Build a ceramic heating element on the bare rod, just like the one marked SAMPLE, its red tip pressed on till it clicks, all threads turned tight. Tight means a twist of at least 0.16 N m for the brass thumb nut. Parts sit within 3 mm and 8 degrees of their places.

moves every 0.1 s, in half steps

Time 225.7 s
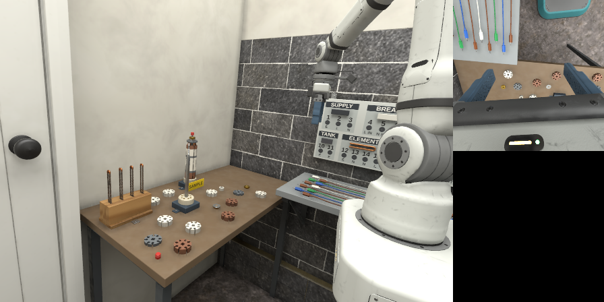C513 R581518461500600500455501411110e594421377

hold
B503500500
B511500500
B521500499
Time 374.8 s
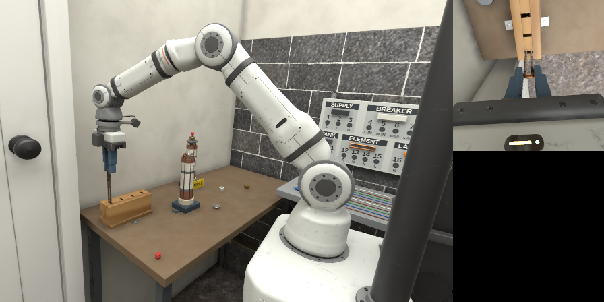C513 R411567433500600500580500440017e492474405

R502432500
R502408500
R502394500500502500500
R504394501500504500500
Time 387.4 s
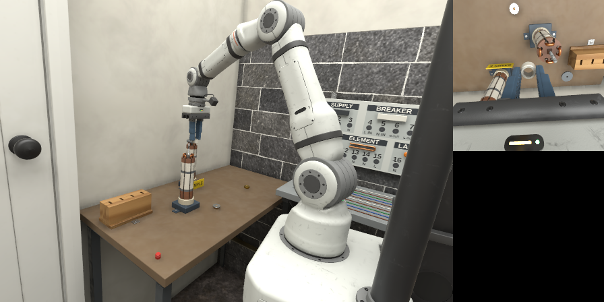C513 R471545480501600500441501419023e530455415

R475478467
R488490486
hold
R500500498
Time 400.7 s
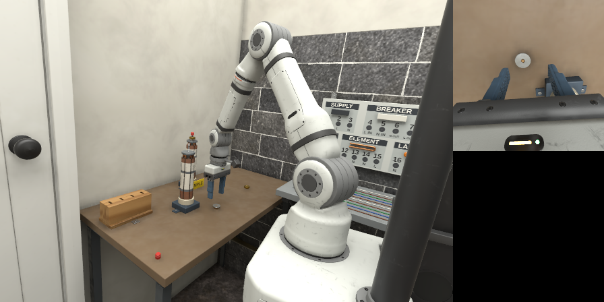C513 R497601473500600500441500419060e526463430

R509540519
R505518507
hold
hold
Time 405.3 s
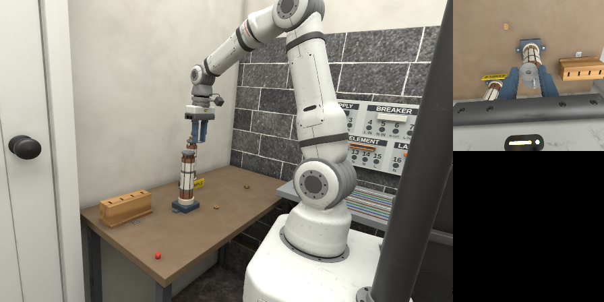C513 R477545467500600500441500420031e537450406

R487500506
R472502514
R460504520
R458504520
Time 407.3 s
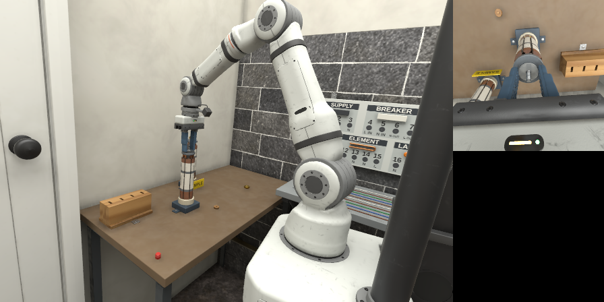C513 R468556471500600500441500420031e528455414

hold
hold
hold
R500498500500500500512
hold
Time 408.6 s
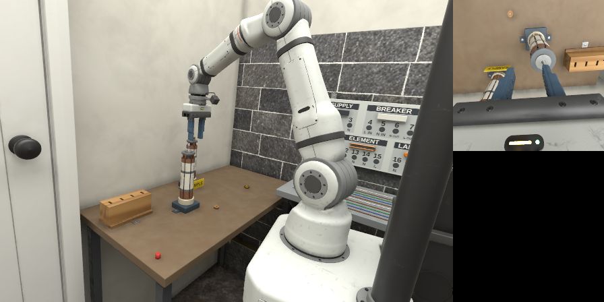C513 R475545478499600500441500420043e532453413

R568544567
R568550565
R565556561
R563562562
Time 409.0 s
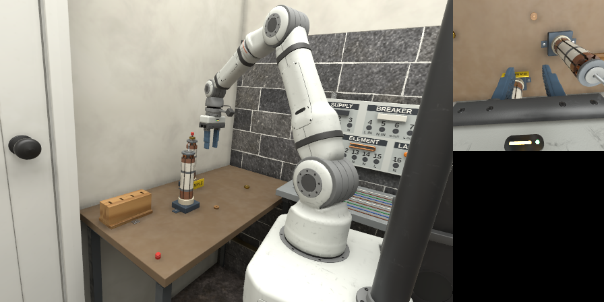C513 R490557492500600499441499420043e534456421

R561564560
R561564558
R561566558
R559566558
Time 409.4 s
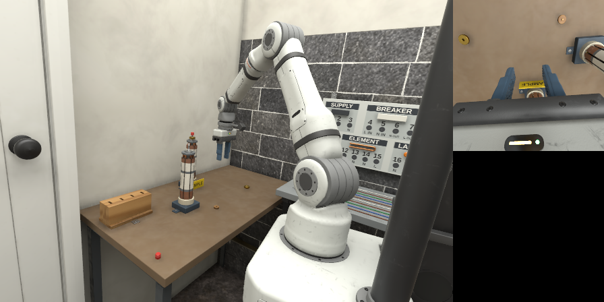C513 R503571505500600499441499419043e536461433

R559566558
R561564558
R561564558
R559566558
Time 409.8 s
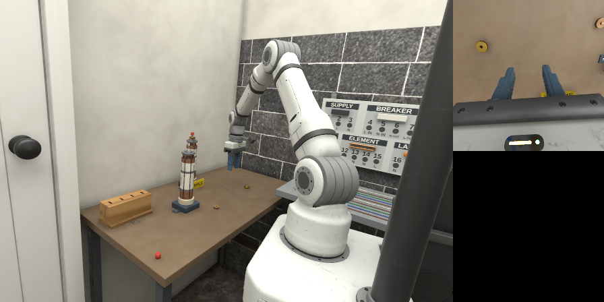C513 R516586518500600499441499419043e539470446

R559566558
R561564558
R561564558
R556562554
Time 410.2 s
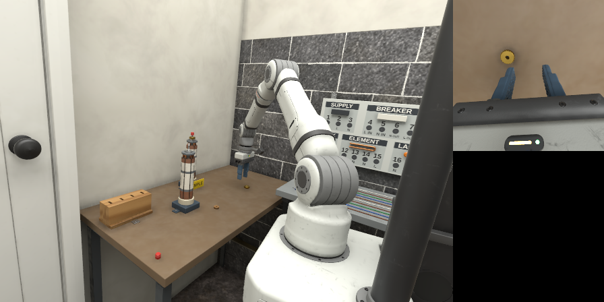C513 R529600530500600499441499419043e543481458

R543548542
R528530526
R512512512
hold
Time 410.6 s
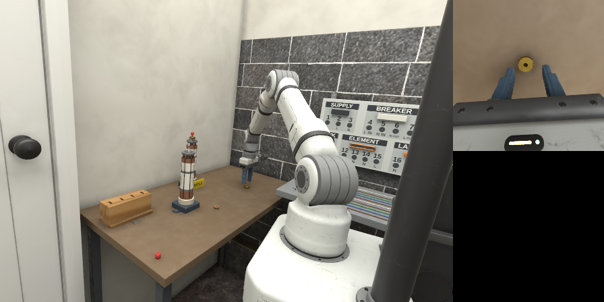C513 R534606535500600500441500419043e546488464

hold
hold
hold
R504510501
R508522503
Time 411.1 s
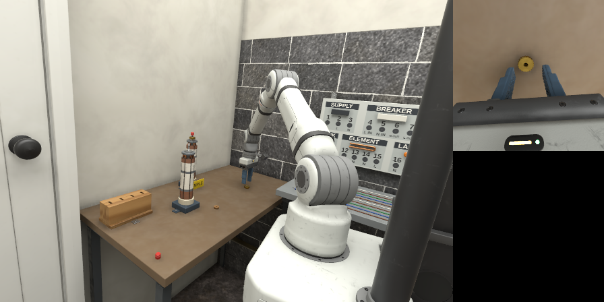C513 R534606535500600500441500419043e546489464

R508528503
R504526501
R500520502
R500514500
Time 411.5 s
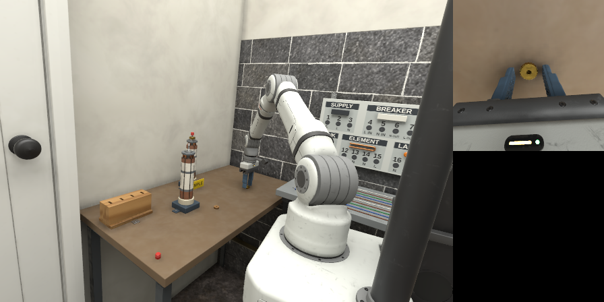C513 R536612536500600500441500419043e547492467

hold
hold
hold
R500500500502500500476
hold
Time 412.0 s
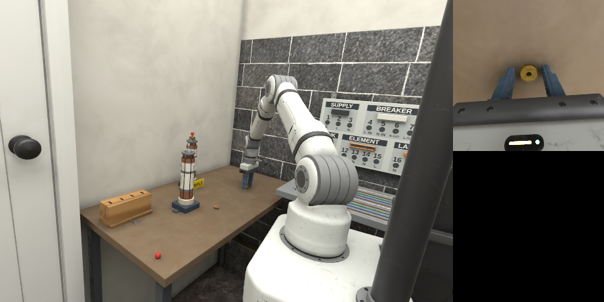C513 R536613536500600500441500419043e547492467

hold
hold
hold
hold
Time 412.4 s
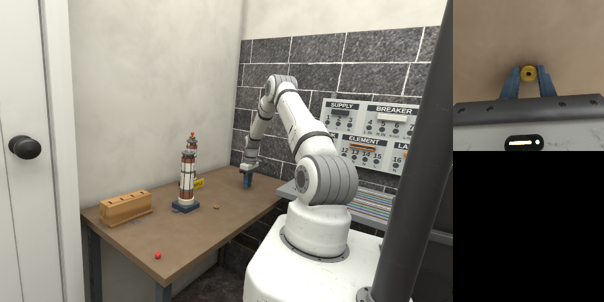C513 R536613536500600501441501419027e547492467

hold
hold
R500482500
R498460498
R493430493
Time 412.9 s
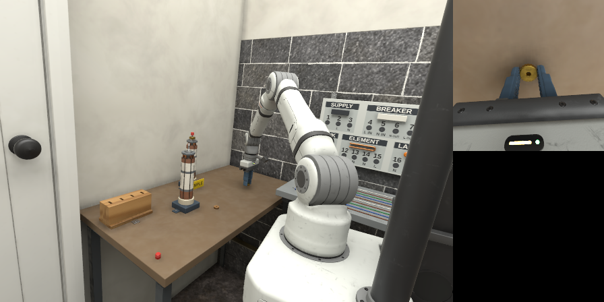C513 R535607535500600501441501419027e547490465

R488406488
R481396483498500500500
R474398475
R465404469
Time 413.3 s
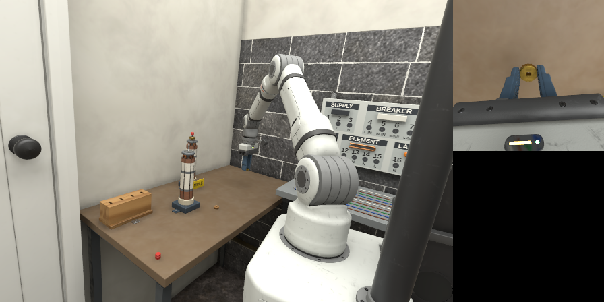C513 R531585531500600500441500420027e546478456

R458406462
R451414455
R444424448
R437434442
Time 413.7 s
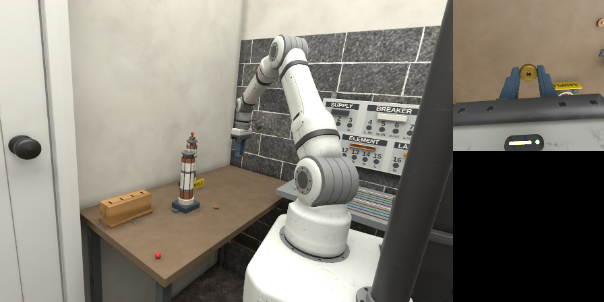C513 R519568521500600501441501420027e543467443

R433440439
R428448438
R428454436
R426456434
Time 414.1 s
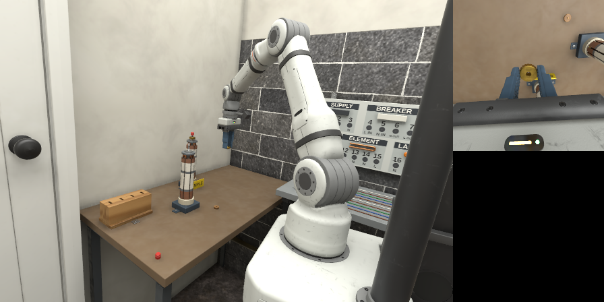C513 R504557507500600501441501420027e539459431

R425456432
R425460432
R423464432
R423470430498498500500
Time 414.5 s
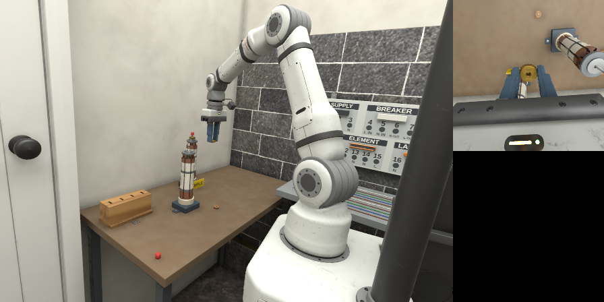C513 R487548492500600501441501419027e535455421

R421476431
R421480431
R426486434
R442492448
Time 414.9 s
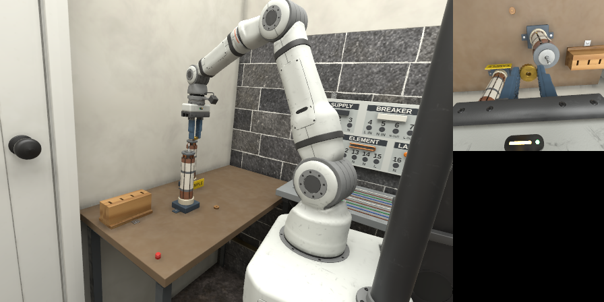C513 R470545478500600500441500419027e531454414

R463496465
R482500484
R495500495
hold
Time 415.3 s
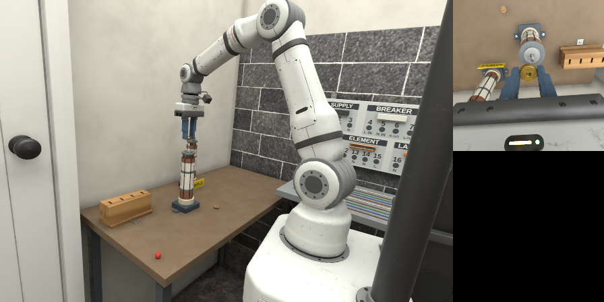C513 R467544474500600500441500419027e529454413

hold
hold
R503502492
R507504481502500500500
R508506483
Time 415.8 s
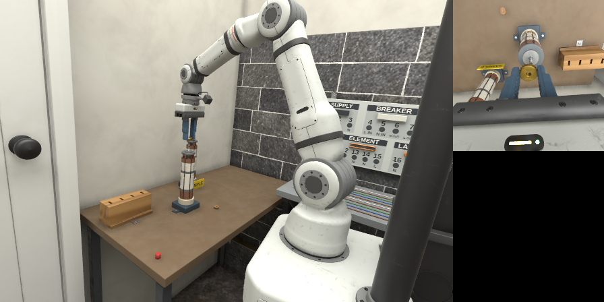C513 R468545473500600500441500419027e530453411

R503508492
R502510498
R500510498
R500508498
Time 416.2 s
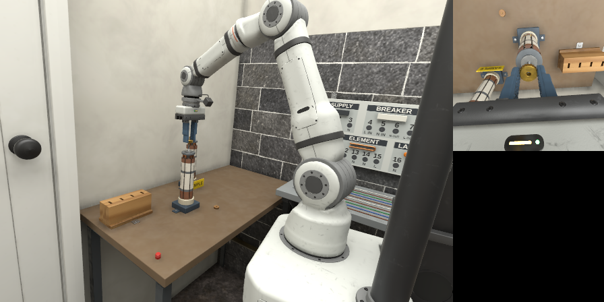C513 R468547471500600501441501419027e530453411

R500506500
hold
hold
hold
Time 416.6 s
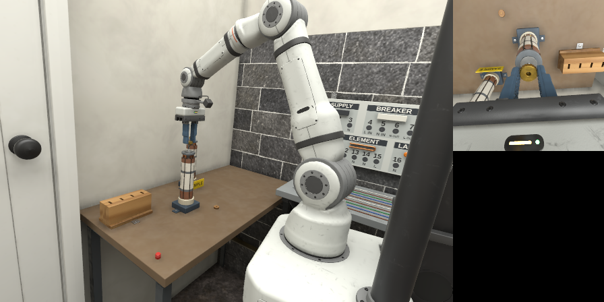C513 R468548471500600500441500419027e530453411

R500512502
R500522502
R500522502
R500514502
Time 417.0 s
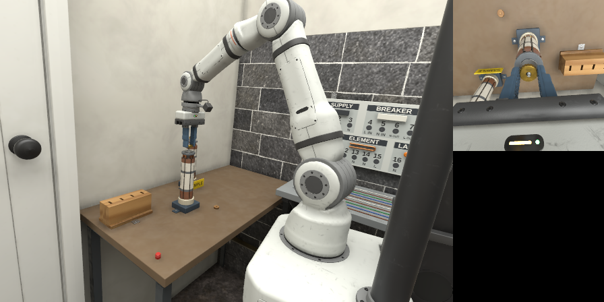C513 R468552471500600500441500419027e529454412

R500508502
R500506502
R500504502
hold
hold
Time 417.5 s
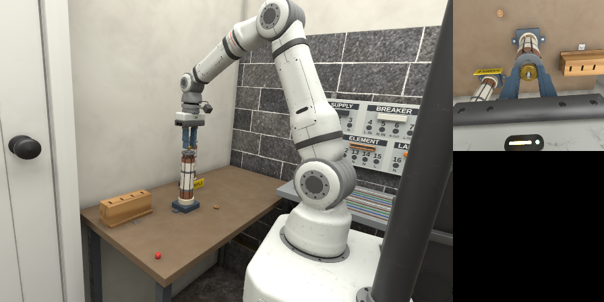C513 R468552471500600500441500419027e529454412

R500502502500542500500
R500502502500586500500
R500502502500602500500
R500502502500602500500
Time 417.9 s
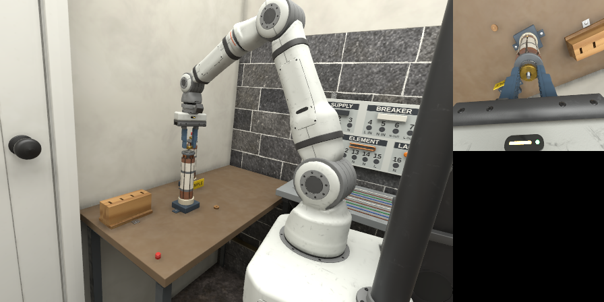C513 R468552471500600500410500457027e529454412

R500502502500602500500
R501502504500604500500
R501502504500604500500
R501502504500602500500
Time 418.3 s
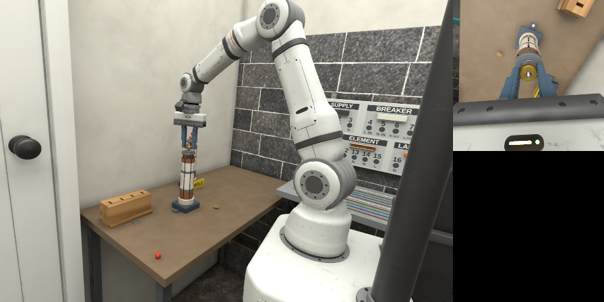C513 R468553471500600500405500531027e529454412

R501502504500602500500
R501502504500604500500
R503502504500604500500
R502502502500604500500
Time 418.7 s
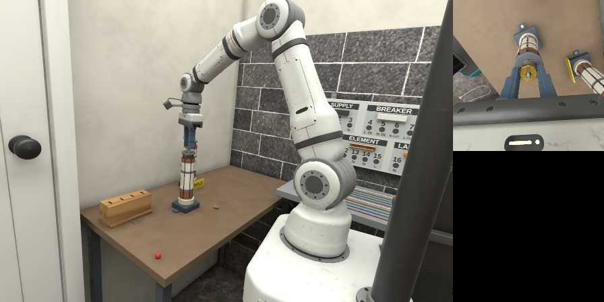C513 R468553471499600500453499588027e529454412

R502502502500604498500
R502502502500602498500
R502502502500602500500
R502502502500596500500
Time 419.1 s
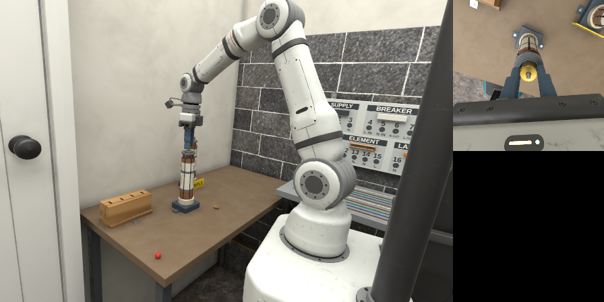C513 R468553471499600501527499596027e529454412

R502502502500562498500
hold
R502502502500504500500
hold
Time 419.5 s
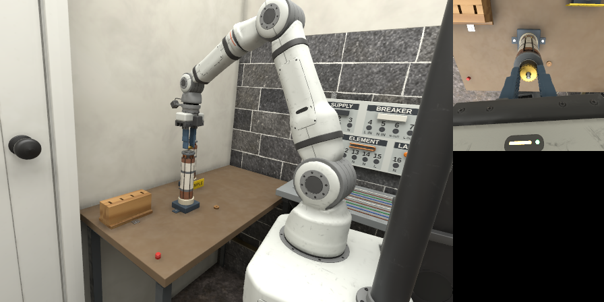C513 R468553471500600501552500585027e529454412

hold
R500500500
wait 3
R502500500500454500510
R502502502500408500507
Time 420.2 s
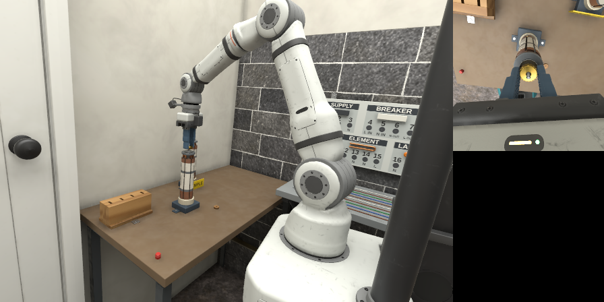C513 R468553471500600501531499595030e529454412

R502502502500390500500
R500500500500388500500
R500498500500388500500
R500498500500390500500
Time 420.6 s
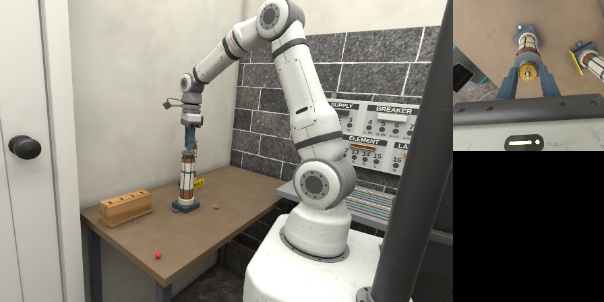C513 R468553471500600501450499587034e529454413

R500500500500390500500
R500500500500388500500
R500500500500388500500
R500500500500390500500
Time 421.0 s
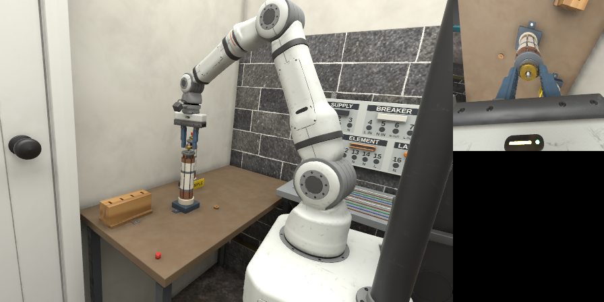C513 R468553471500600500402500521034e529454413

R500500500500390500500
R500500500500388500500
R502500500500388500500
R502500500500390500500
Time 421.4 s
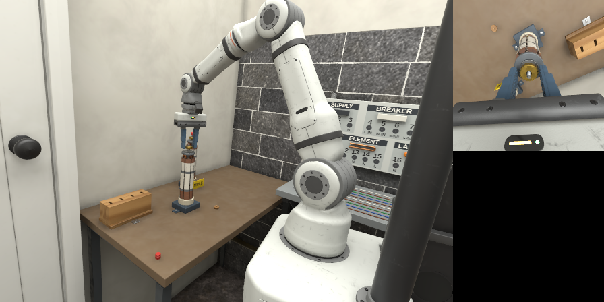C513 R468553471500600500419500442034e529454413

R500498500500390500500
R500500500500388500500
R500500500500388500500
R500500500500390500500
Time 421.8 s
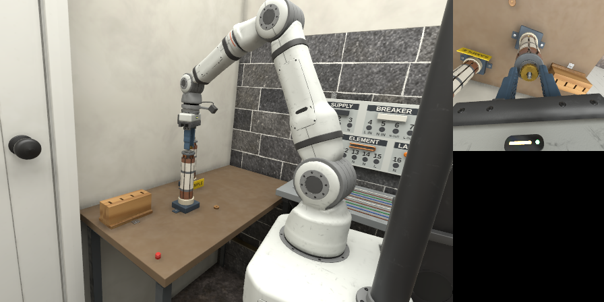C513 R468553471500600500488500401034e528454413

R500500500500390500500
R500500500500388502500
R500498500500388502500
R502498500502390500500
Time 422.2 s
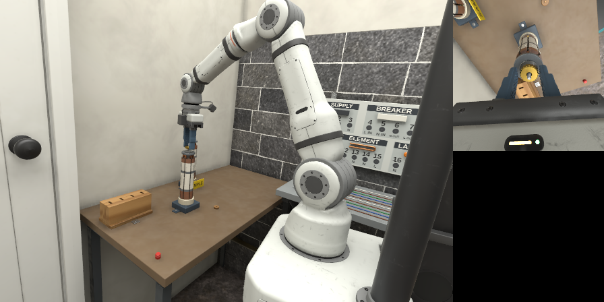C513 R468553471500600500566500425034e529454413

R500500500502390500500
R500500498500388500500
R500500500500388500500
R500500500500390500500
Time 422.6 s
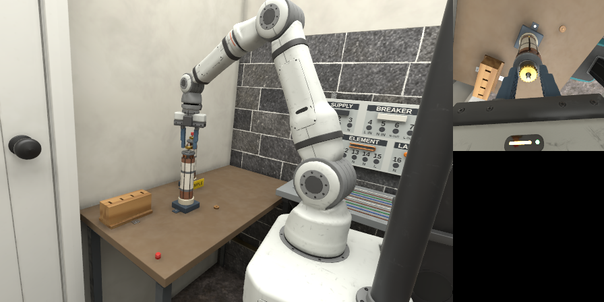C513 R468553471500600501600500498034e529454413

R500500500500390500500
R500500500500396500500
R500498500500434500500
hold
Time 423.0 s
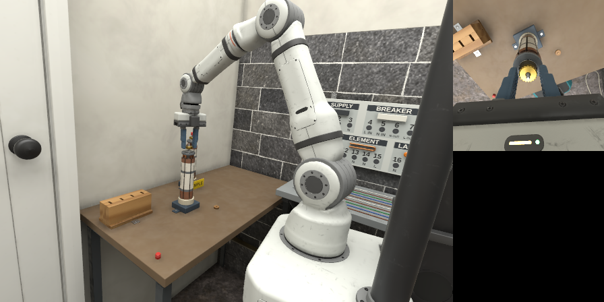C513 R468553471500600501583499555034e528454413

R500500500
hold
R500500500500508500490
R500500500500546500500
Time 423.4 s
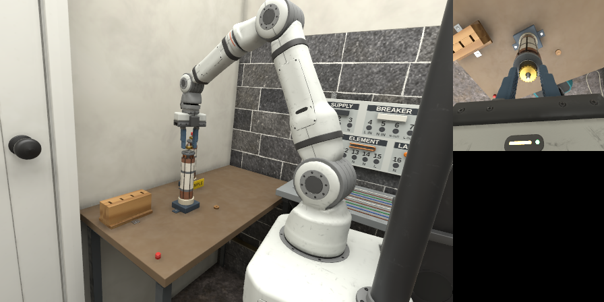C513 R468553471500600501587500549034e528454413

R500500500500588500500
R502500500500608500500
R502500500500610500494
R500500500500610500500
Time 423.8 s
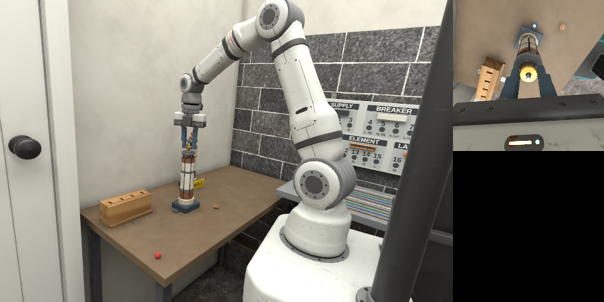C513 R468553471500600500596500473027e529454413

R500500500500612500500
R500500500500612500500
R500500500500610500500
R500500500500610500500
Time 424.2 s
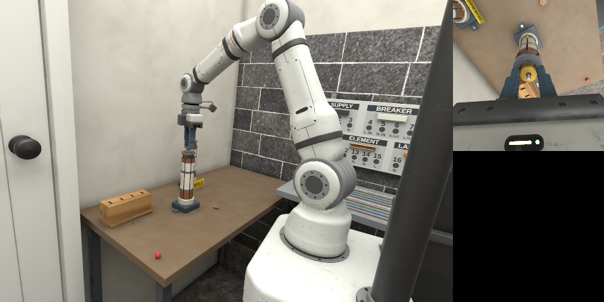C513 R468553471500600500545500411027e529454413

R498500500500612500500
R498500500500612500500
R498500502500610500500
R498500502500610500500
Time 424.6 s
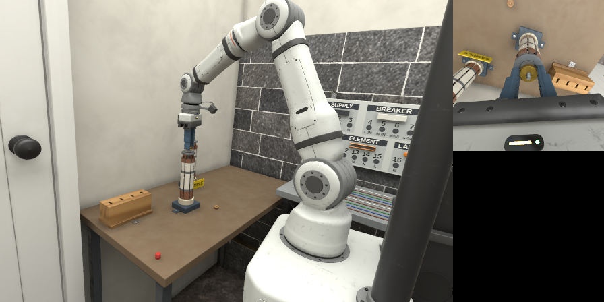C513 R468553471500600500464500407027e529454413

R498500502500612500500
R498500502500612500500
R498500502500612500500
R499500504500610500500
